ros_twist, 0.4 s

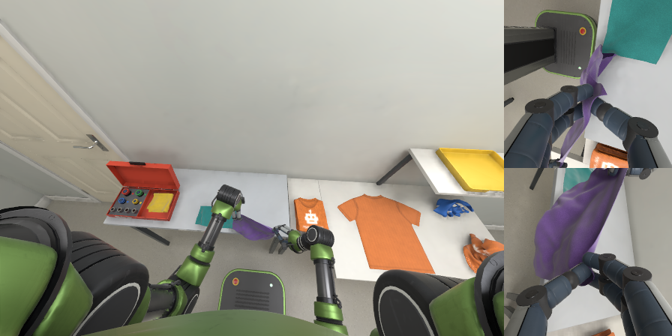R 348 -92 159, 50 65 -57, 70 8 71, 0, tips 0 -5 144, 12 3 147, -12 2 147. L 398 98 176, -26 -10 -96, 96 2 -27, 0, tips 0 4 145, 12 -3 148, -12 -5 147. Base. Camera 104 6 991, 59 5 -81, 8 -100 0

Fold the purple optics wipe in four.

right_twist: {linear: {x: 0.077, y: -0.004, z: -0.017}, angular: {x: 0.01, y: 0.01, z: 0.02}}
right_gripper: {position: 0.000}
right_thumb: {thumb_x: 0.000, thumb_y: 0.000, thumb_z: 0.000}
right_index: {index_x: 0.000, index_y: 0.000, index_z: 0.000}
right_middle: {middle_x: 0.000, middle_y: 0.000, middle_z: 0.000}
left_twist: {linear: {x: 0.064, y: 0.000, z: 0.001}, angular: {x: 0.00, y: -0.03, z: 0.02}}
left_gripper: {position: 0.000}
left_thumb: {thumb_x: 0.000, thumb_y: 0.000, thumb_z: 0.000}
left_index: {index_x: 0.000, index_y: 0.000, index_z: 0.000}
left_middle: {middle_x: 0.000, middle_y: 0.000, middle_z: 0.000}
cmd_vel: {linear: {x: 0.000, y: 0.000}, angular: {z: 0.000}}
